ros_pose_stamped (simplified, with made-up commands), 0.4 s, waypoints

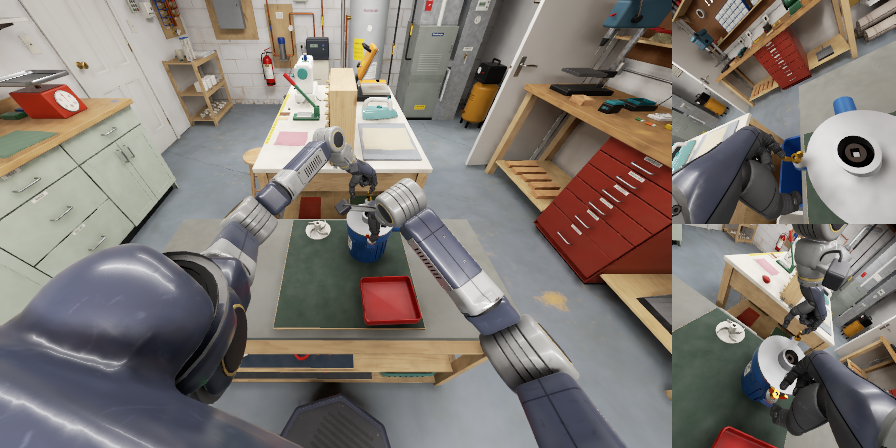R 510 175 218, -1 0 -100, 87 50 -1, 13, tips 15 27 124, 15 66 126, 6 44 74, -10 40 66, -21 39 60. L 677 289 198, 0 0 -100, -83 56 0, 32, tips 15 -15 124, 16 -80 125, 6 -44 75, -10 -40 66, -21 -39 60. Base. Head 31 46. Camera 103 44 686, 59 36 -72, 52 -85 0
right_pose: {position: {x: 0.5102, y: 0.1749, z: 0.2175}, orientation: {x: -0.501, y: -0.865, z: 0.001, w: 0.003}}
right_gripper: {position: 0.0125}
right_thumb: {thumb_x: 0.0148, thumb_y: 0.0275, thumb_z: 0.1242}
right_index: {index_x: 0.0151, index_y: 0.0663, index_z: 0.1256}
right_middle: {middle_x: 0.0060, middle_y: 0.0437, middle_z: 0.0744}
right_ring: {ring_x: -0.0098, ring_y: 0.0400, ring_z: 0.0662}
right_little: {little_x: -0.0209, little_y: 0.0387, little_z: 0.0600}
left_pose: {position: {x: 0.6768, y: 0.2892, z: 0.1976}, orientation: {x: -0.472, y: 0.882, z: 0.000, w: 0.001}}
left_gripper: {position: 0.0322}
left_thumb: {thumb_x: 0.0147, thumb_y: -0.0145, thumb_z: 0.1241}
left_index: {index_x: 0.0156, index_y: -0.0798, index_z: 0.1254}
left_middle: {middle_x: 0.0060, middle_y: -0.0437, middle_z: 0.0745}
left_ring: {ring_x: -0.0096, ring_y: -0.0401, ring_z: 0.0663}
left_little: {little_x: -0.0211, little_y: -0.0392, little_z: 0.0596}
base: {forward: 0.0000, left: 0.0000, turn_left: 0.000}
head: {pan: 0.549, tilt: 0.802}

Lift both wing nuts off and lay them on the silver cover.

right_pose: {position: {x: 0.5290, y: 0.1651, z: 0.2198}, orientation: {x: -0.562, y: -0.827, z: -0.001, w: 0.002}}
right_gripper: {position: 0.0000}
right_thumb: {thumb_x: 0.0158, thumb_y: 0.0318, thumb_z: 0.1230}
right_index: {index_x: 0.0162, index_y: 0.0610, index_z: 0.1239}
right_middle: {middle_x: 0.0060, middle_y: 0.0437, middle_z: 0.0734}
right_ring: {ring_x: -0.0098, ring_y: 0.0400, ring_z: 0.0652}
right_little: {little_x: -0.0209, little_y: 0.0387, little_z: 0.0590}
left_pose: {position: {x: 0.6802, y: 0.2878, z: 0.2137}, orientation: {x: -0.456, y: 0.890, z: -0.001, w: 0.000}}
left_gripper: {position: 0.0145}
left_thumb: {thumb_x: 0.0147, thumb_y: -0.0265, thumb_z: 0.1241}
left_index: {index_x: 0.0146, index_y: -0.0678, index_z: 0.1254}
left_middle: {middle_x: 0.0059, middle_y: -0.0437, middle_z: 0.0746}
left_ring: {ring_x: -0.0097, ring_y: -0.0409, ring_z: 0.0663}
left_little: {little_x: -0.0206, little_y: -0.0387, little_z: 0.0596}
